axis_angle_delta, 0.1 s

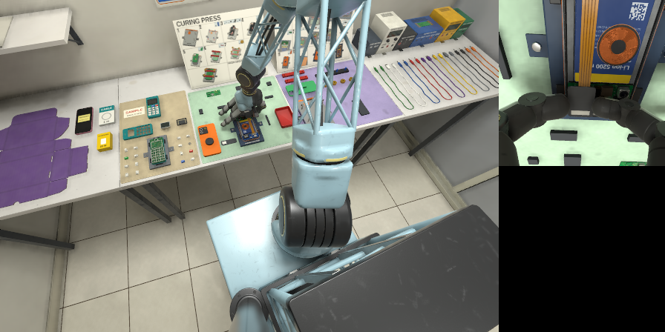R 638 -86 26, 17 -2 -98, 13 99 0, 22, tips 0 -25 158, 30 123 158, 0 21 159, -30 120 161. Base. Camera -1 178 831, 42 -18 -89, -39 -92 0

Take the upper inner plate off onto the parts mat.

position: 0.0 0.0 0.2; gripper: 0.7; thumb: 0.0 0.3 -0.1; index: 0.0 -0.9 0.7; middle: 0.0 -0.4 -0.2; ring: 0.0 -0.5 0.4
base: 0.0 0.0 0.0
